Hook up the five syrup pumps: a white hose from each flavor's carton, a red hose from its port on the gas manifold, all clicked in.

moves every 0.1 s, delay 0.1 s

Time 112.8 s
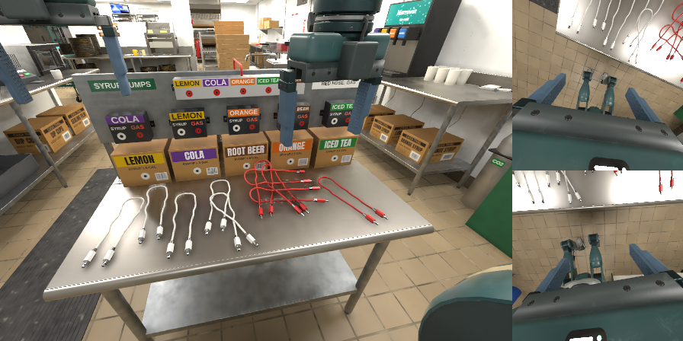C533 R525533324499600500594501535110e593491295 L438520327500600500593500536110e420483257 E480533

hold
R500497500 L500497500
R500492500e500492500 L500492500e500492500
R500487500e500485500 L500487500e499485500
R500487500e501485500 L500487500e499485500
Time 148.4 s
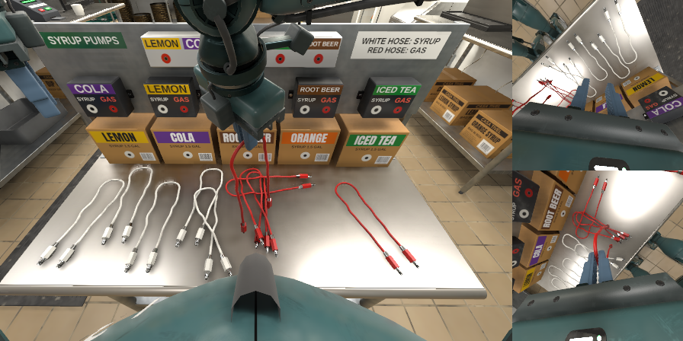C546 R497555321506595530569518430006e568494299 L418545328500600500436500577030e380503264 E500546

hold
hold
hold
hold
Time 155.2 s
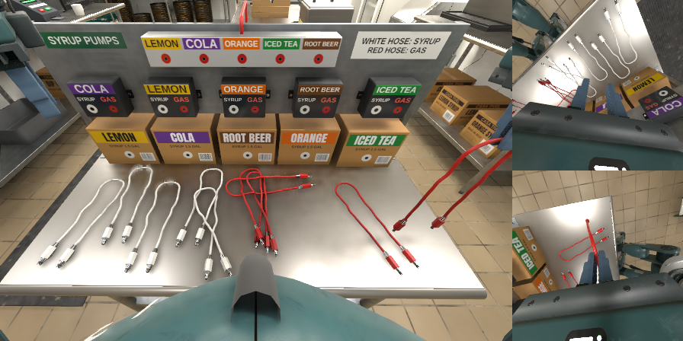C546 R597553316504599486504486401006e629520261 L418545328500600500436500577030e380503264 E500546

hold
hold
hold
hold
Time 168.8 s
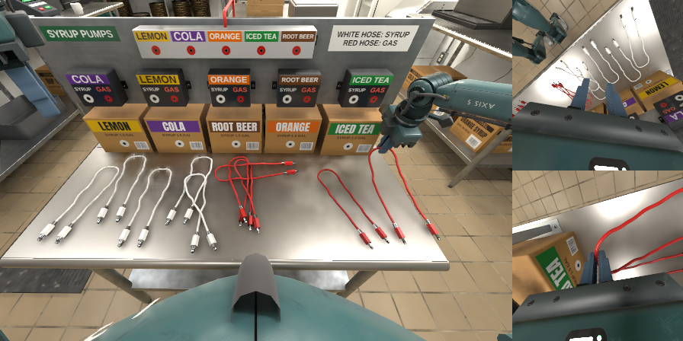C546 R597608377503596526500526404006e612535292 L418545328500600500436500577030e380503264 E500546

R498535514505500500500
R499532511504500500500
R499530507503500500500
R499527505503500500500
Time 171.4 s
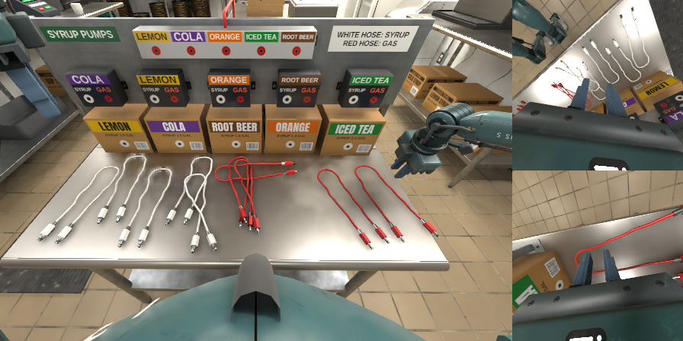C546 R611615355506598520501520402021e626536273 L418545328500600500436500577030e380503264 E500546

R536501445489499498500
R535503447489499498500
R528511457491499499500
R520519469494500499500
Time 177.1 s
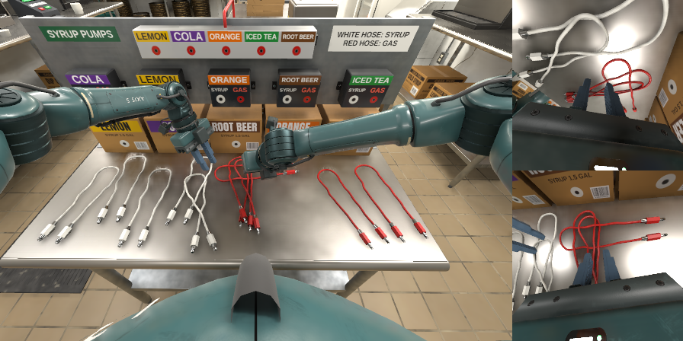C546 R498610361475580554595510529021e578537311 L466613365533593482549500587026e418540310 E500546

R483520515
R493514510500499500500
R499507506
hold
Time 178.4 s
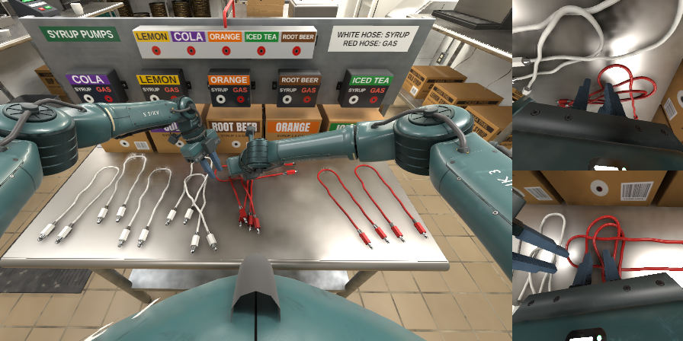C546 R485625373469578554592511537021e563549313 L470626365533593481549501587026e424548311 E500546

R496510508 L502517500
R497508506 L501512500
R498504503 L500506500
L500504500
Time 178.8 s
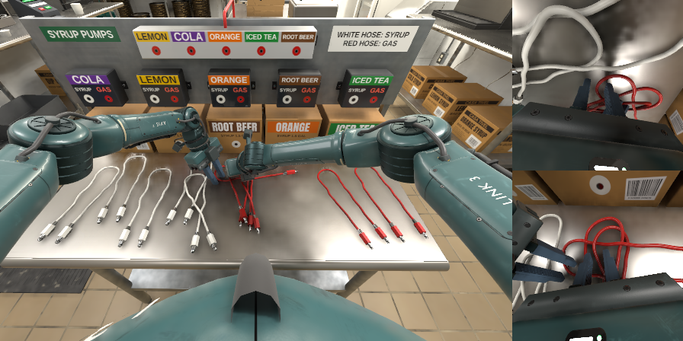C546 R484628376469578555592511537021e560552313 L471630365533593482549500587026e426551311 E500546

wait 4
R500501501
hold
hold
R500501501500500500486 L500503500501500500480
L500502500
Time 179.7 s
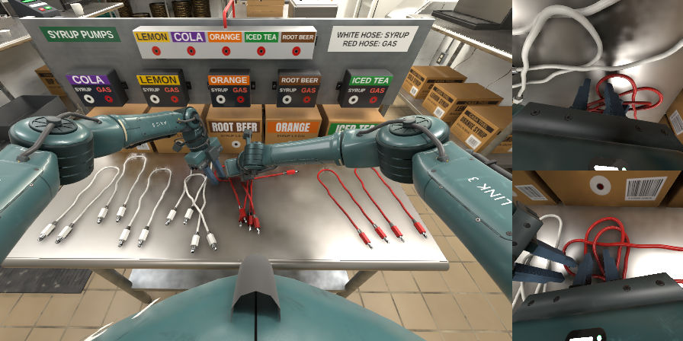C546 R484628376469578555592511537021e560552313 L470630365533593481549501587026e426551311 E500546

hold
hold
R500500500
hold
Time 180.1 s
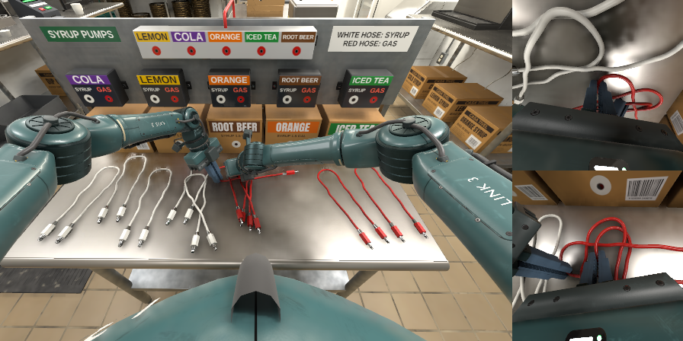C546 R484628376469578555592511537006e560552313 L470630365532593482549500587005e426551311 E500546

hold
L501502501500500499497
hold
hold
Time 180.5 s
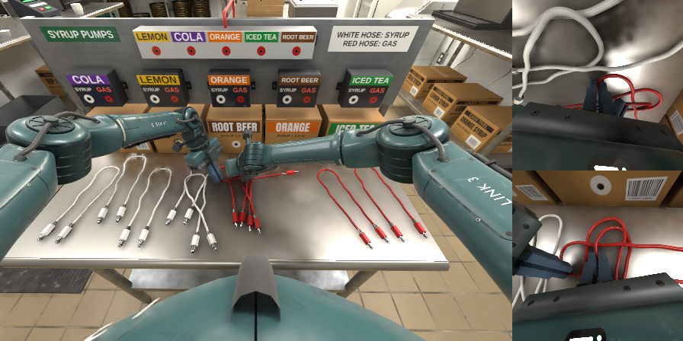C546 R484628376469578555592511537006e560552313 L470630365533593481549500587005e426551311 E500546

R501500501 L500495500501500500508
R501499501 L497487500
R502497500 L494481499
R503497499500501500500 L493479498
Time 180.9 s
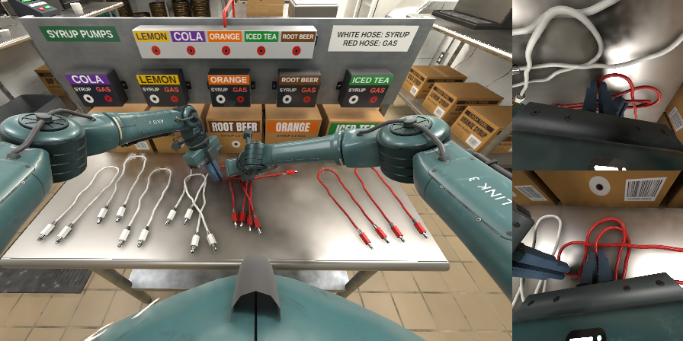C546 R484628376469578555592511537006e560551313 L469627365533593482549500587005e423547310 E500546

R504498500500502500500 L493478499500500501500
R505498500500503499500 L492478499501500502500
R506499500500503499500 L491478498501500503500
R506499500500503500500e502500501 L491477498501500503500e491480497
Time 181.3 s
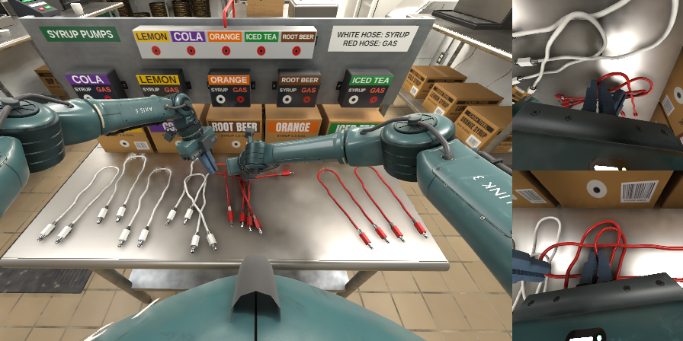C546 R486627375471578556593510534006e561551313 L466617364531594483549499587005e417541309 E500546

R507500500499503500500e504497500 L492477498501500502500
R507500500499503500500e503497500 L492477499501500502500
R507500499500504500500 L491476499501500503500
R507500499500504500500 L491476498501500503500
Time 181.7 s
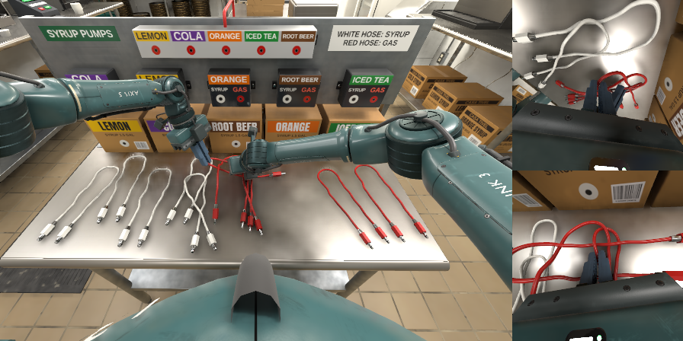C546 R489626375473578556595511530006e563550313 L463607364528595485549499587005e414533308 E500546

R507500499500503500500 L491476498501500503500
R507499500500503499500 L491477499501500503500
R506500500500503499500 L492480499501499502500
R505500500499503500500 L494483499501499502500
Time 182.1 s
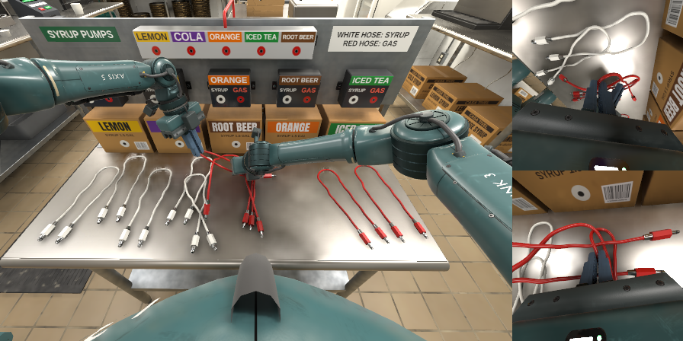C546 R491626375476578558596511526006e565549313 L460598363524596487549500587005e411527306 E500546

L496489499
hold
hold
hold
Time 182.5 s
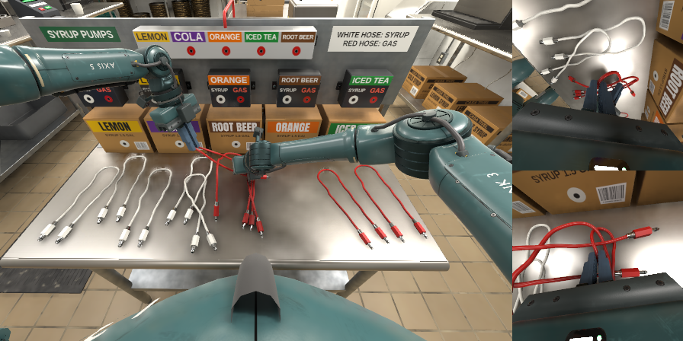C546 R492625375476578558596511524006e565549313 L458594363523597488548500587005e410525305 E500546

hold
hold
hold
hold
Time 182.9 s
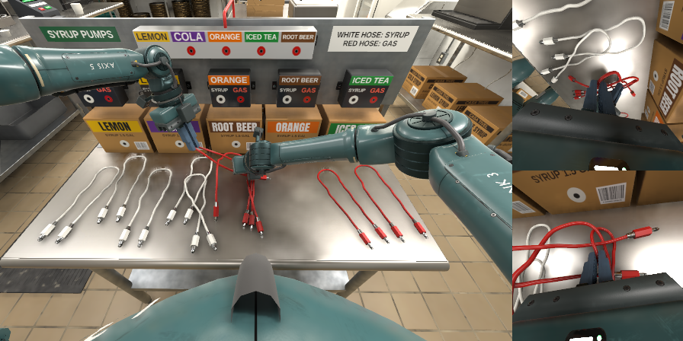C546 R492625375476578558596511524006e565549313 L458594363523597488548500587005e410525305 E500546

hold
hold
hold
hold
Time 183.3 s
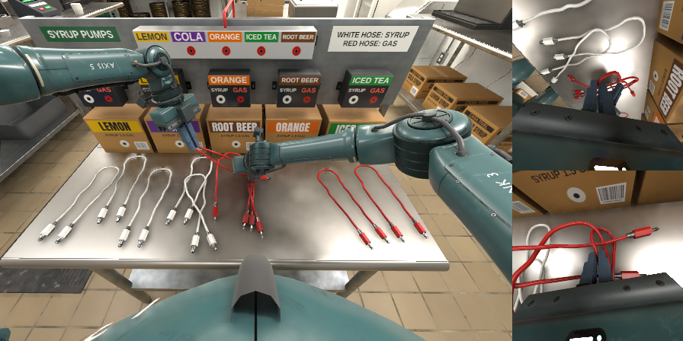C546 R492625375476578558596511524006e565549313 L458594363523597488548500587005e410525305 E500546

R502501500500501499500 L497492500
R503501500 L494484499501499502500
R504502500500502500500 L491478498501497503500
R505502500500502500500 L490474498501497503500
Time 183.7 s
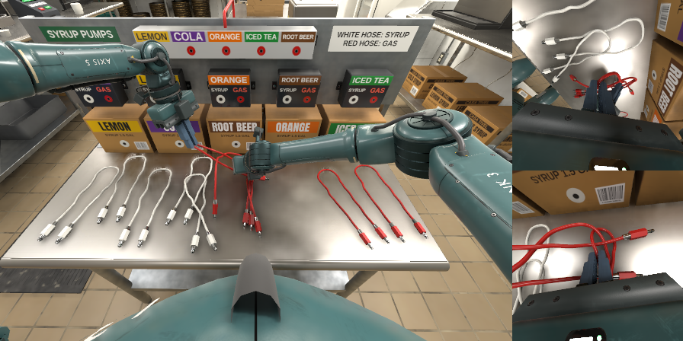C546 R492625375477578558597511523006e566549313 L457590362522597489548500588005e409522304 E500546

R506502499500502499500 L489472498501497503500
R505502499500502500500 L490472497502497503500
R505502500499502500500 L489472498502497503500e496481491
R505501500499502499500 L489473498501497503500e498483492
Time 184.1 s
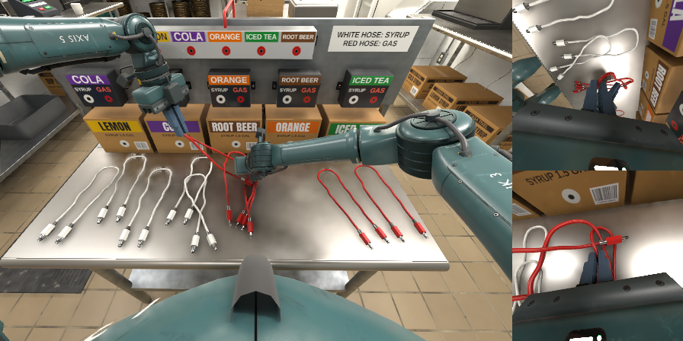C546 R494625374478578559597511521006e567549313 L453578361518598492544499590005e406515300 E500546

R507502500500503499500 L490472498501497503500
R508504500499503499500 L489471498501497504500
R505502499499502500500 L490471497501497504500
R503499499500502500500 L491474497501497503500
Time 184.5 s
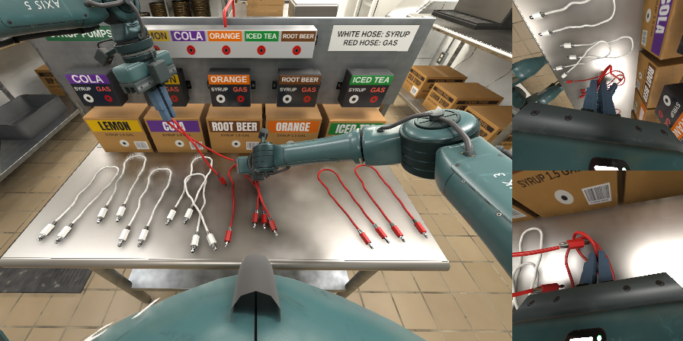C546 R496626374481578559598511517006e568549313 L448566361514599494540500592005e405509297 E500546

R503500499500502500500 L491474497501497503500
R503500500500502500500 L491474498501497503500
R503500500 L492477498501498502500
R502500499500501500500 L494483498501499502500
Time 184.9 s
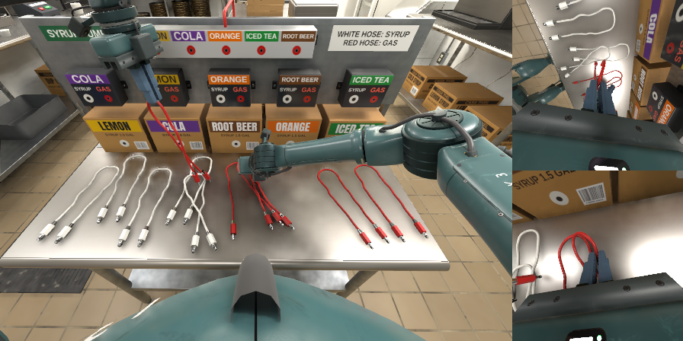C546 R498626374483578560598511514006e568549313 L445556360510599496536500593005e405505295 E500546

L496490499500499501500
R501500500
hold
hold
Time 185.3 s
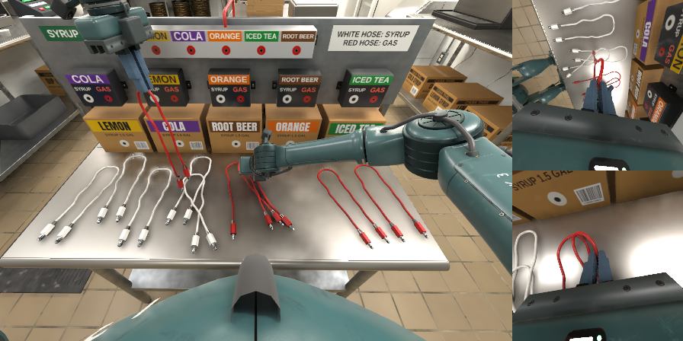C546 R499626374483578560598511514006e569549312 L443551359509600497534500594005e405504294 E500546

hold
hold
hold
hold
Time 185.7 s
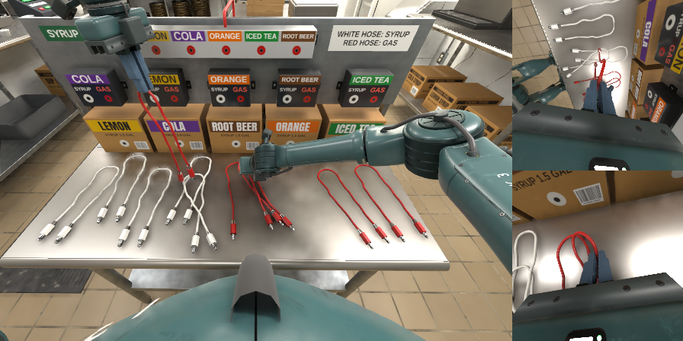C546 R499626374483578560598511514006e569549312 L443551359509600497534500594005e405504294 E500546

hold
hold
hold
hold
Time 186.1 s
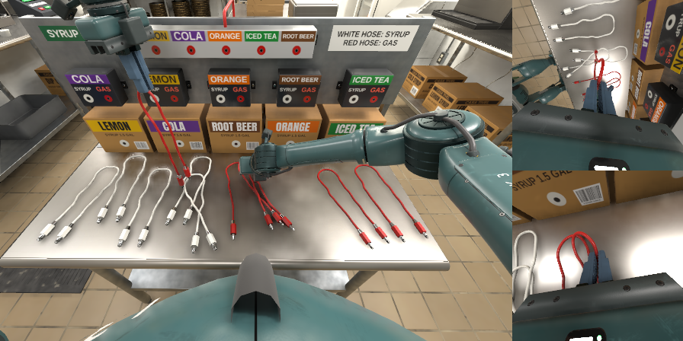C546 R499626374483578560598511514006e569549312 L443551359509600497534500594005e405504294 E500546

hold
hold
hold
hold
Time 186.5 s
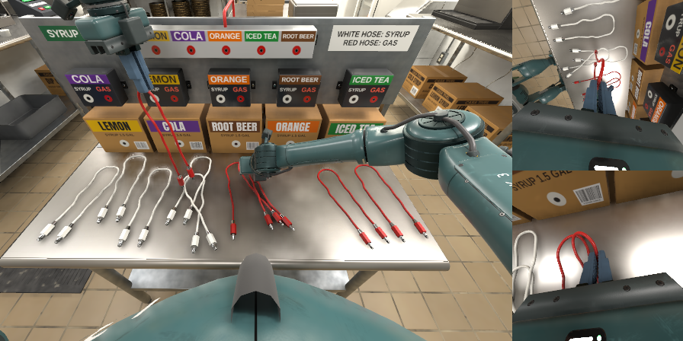C546 R499626374483578560598511514006e569549312 L443551359509600497534500594005e405504294 E500546

hold
hold
hold
R500499500
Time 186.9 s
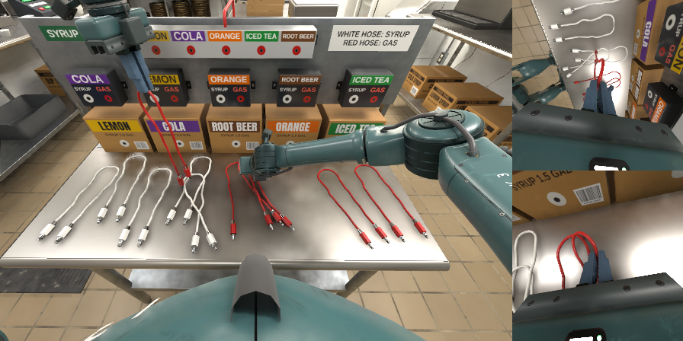C546 R499626374483578560598511514006e569549312 L443551359509600497534500594005e405504294 E500546

R500498500
R500496499
R500494499
R499490499500500499500
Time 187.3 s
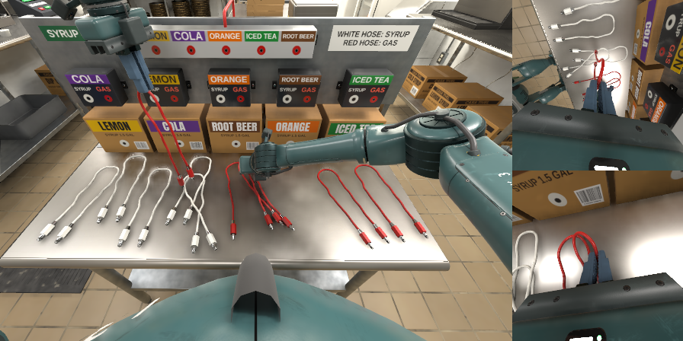C546 R499625374483578560598511514006e569549313 L443551359509600497534500594005e405504294 E500546

R499487498
R499483496499500499500
R500479495499500498500
R499475495
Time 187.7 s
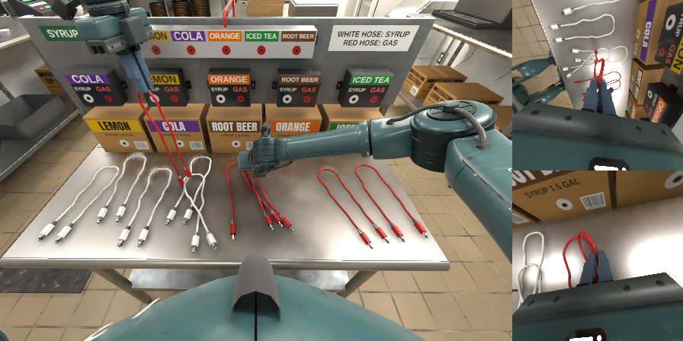C546 R498618373485579559599509514006e570543313 L443551359509600497534500594005e405504294 E500546

R499472494499501498500
R500469491
R500466489499501498500
R501465488498502498500
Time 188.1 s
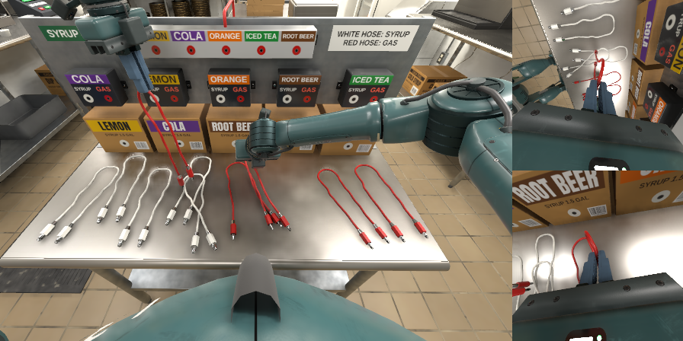C546 R498605369487580559599507513006e572534313 L443551359509600497534500594005e405504294 E500546

R501464487498502498500
R502464485498503498500
R503463483498503498500
R504462481498504498500
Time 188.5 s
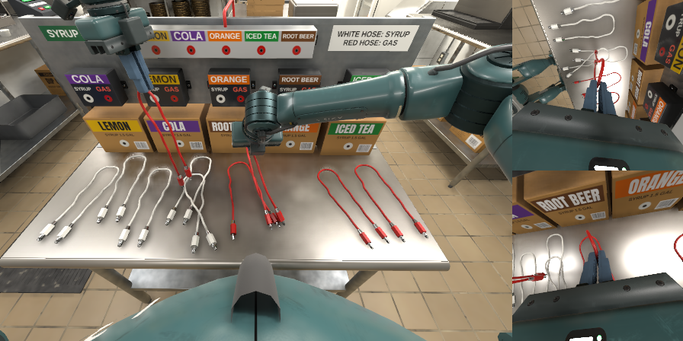C546 R499589363491582557600504509006e574524311 L443551359509600497534500594005e405504294 E500546

R505462480498505498500
R506463480498506498500e502475493
R507463479498506499500e504473491
R509463478498508499500
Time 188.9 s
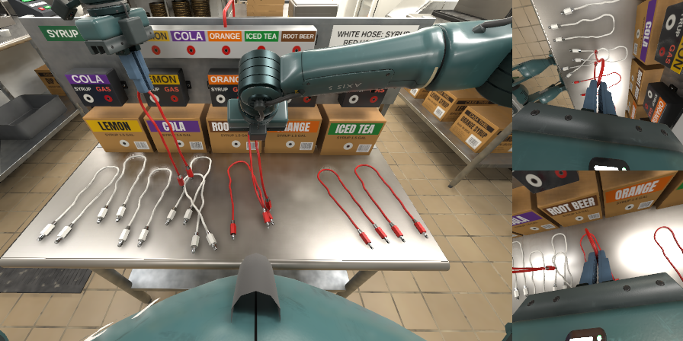C546 R501573354498584555600502501006e575514308 L443551359509600497534500594005e405504294 E500546

R512463478498510499500
R515464478497511499500
R518465477497513500500
R521468477497514500500
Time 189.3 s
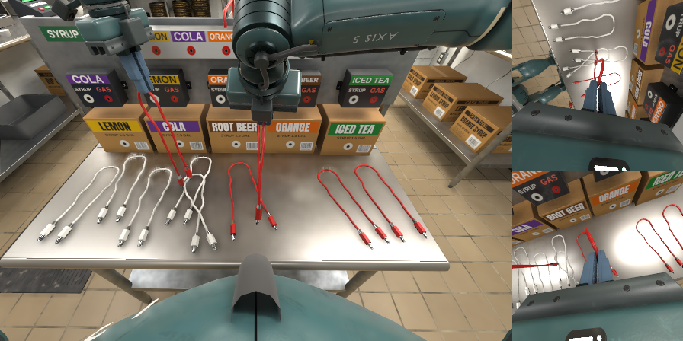C546 R507557344506585552599501486006e578504303 L443551359509600497534500594005e405504294 E500546

R525470477497516500500
R529475479498517500500
R533479479498517500500
R537482480498517500500e521484480
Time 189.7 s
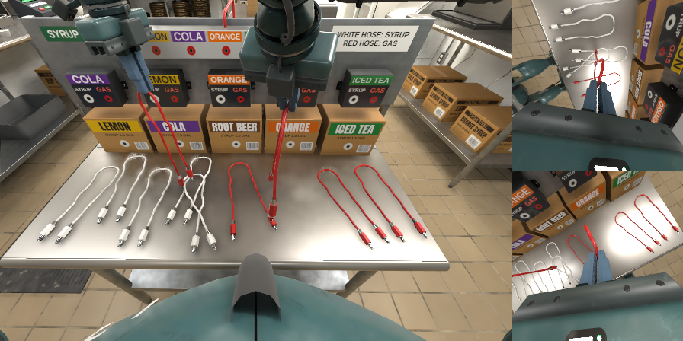C546 R518544334518587546593501463006e584498297 L443551359509600497534500594005e405504294 E500546

R539486482498517501500e523482475
R539490483499516501500e524487475
R539494485499515500500e524490475
R538497487499513500500e523494477
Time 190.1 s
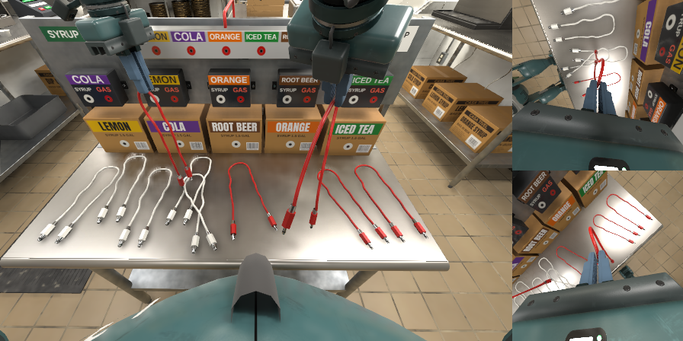C546 R533539327526588539582501443006e592493289 L443551359509600497534500594005e405504294 E500546

R534498488499511500500e522496478
R530500490499510500500e518496479
R526500492500509500500e516499483
R520500494500507500500e513503489
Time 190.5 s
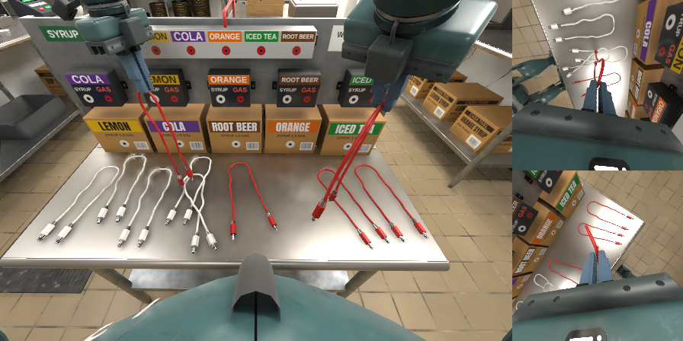C546 R550538321532589532570501429006e603491277 L443551359509600497534500594005e405504294 E500546

R516500496499505500500e510504493
R511500497499503500500
R507500498500502500500
R504500499
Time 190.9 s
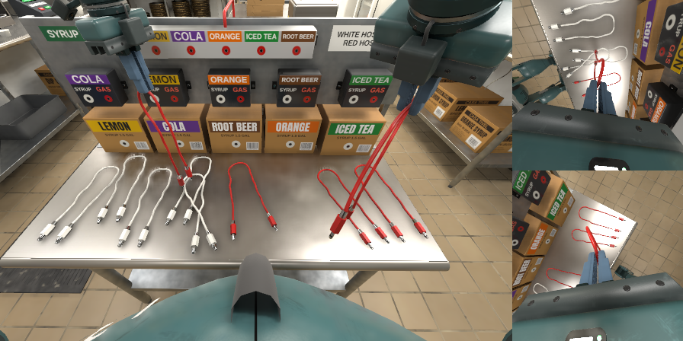C546 R556538320534589530565500424006e607492275 L443551359509600497534500594005e405504294 E500546

R502500499500501500500
hold
R500500500
hold
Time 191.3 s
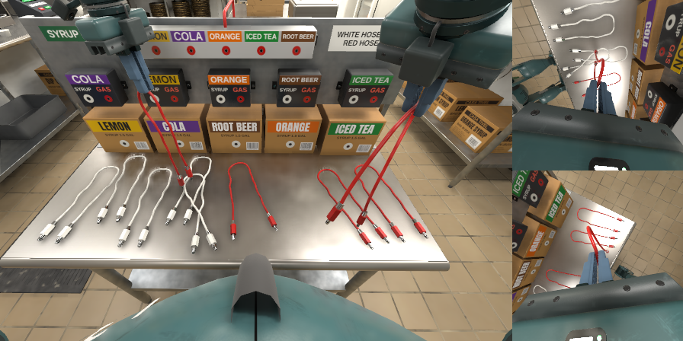C546 R557538319534589529564500423006e607492274 L443551359509600497534500594005e405504294 E500546

hold
hold
hold
hold
